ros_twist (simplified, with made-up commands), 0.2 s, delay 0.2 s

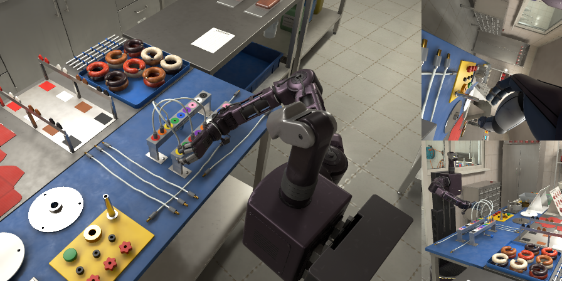R 491 -54 165, 64 64 -43, -66 74 13, 29, tips 13 19 105, 20 60 105, 5 60 105, -9 34 55, -18 33 50. Base. Camera -137 428 1077, 49 -48 -73, -70 -71 0

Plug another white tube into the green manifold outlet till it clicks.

twist: {linear: {x: -0.058, y: 0.100, z: -0.072}, angular: {x: -0.44, y: 0.36, z: 0.51}}
gripper: {position: 0.029}
thumb: {thumb_x: 0.000, thumb_y: 0.000, thumb_z: 0.000}
index: {index_x: 0.000, index_y: 0.000, index_z: 0.000}
middle: {middle_x: 0.000, middle_y: 0.000, middle_z: 0.000}
ring: {ring_x: 0.000, ring_y: 0.000, ring_z: 0.000}
little: {little_x: 0.000, little_y: 0.000, little_z: 0.000}
cmd_vel: {linear: {x: 0.000, y: 0.000}, angular: {z: 0.00}}
